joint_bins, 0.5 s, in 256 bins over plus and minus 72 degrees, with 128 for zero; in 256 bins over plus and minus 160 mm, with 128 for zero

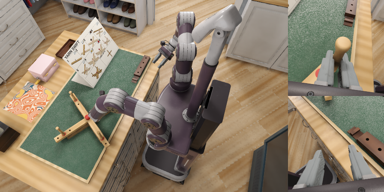R joints 69 5 48 104 -138 -70 -161, 258 -309 151, 40 71 -58, 87 -50 -1, 46. L joints 5 12 50 91 -108 -59 -148, 419 38 140, 7 -81 -58, -100 -9 0, 13. Torso joints 771. Base. Camera -36 528 1214, 22 -46 -86, -92 -39 -3

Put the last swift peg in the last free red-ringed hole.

128 128 128 128 128 128 128 125 130 130 127 126 126 127 129 1 128 128 128 128
